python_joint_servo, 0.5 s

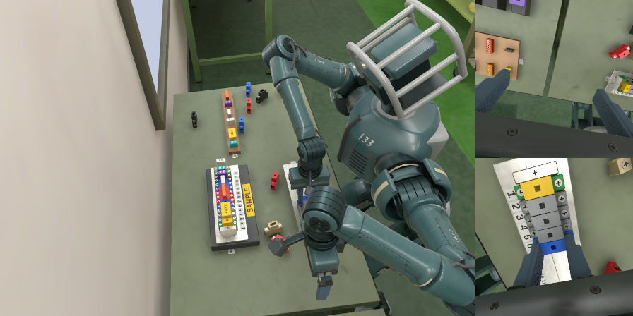R joints 124 -1 -108 115 -63 61 13, 268 62 60, 1 1 -100, 100 1 1, 29. L joints 165 69 -132 101 -61 115 -152, 338 401 279, 0 -1 -100, -1 -100 1, 110. Torso joints 259. Base. Camera 481 772 1028, -1 -68 -73, -99 9 -7
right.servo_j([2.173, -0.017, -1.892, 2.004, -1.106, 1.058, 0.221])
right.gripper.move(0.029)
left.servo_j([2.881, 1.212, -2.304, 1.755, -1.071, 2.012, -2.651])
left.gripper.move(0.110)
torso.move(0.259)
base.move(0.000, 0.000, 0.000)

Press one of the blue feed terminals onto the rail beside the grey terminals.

right.servo_j([2.170, -0.020, -1.893, 2.000, -1.102, 1.064, 0.218])
right.gripper.move(0.044)
left.servo_j([2.881, 1.214, -2.304, 1.757, -1.072, 2.011, -2.651])
torso.move(0.260)
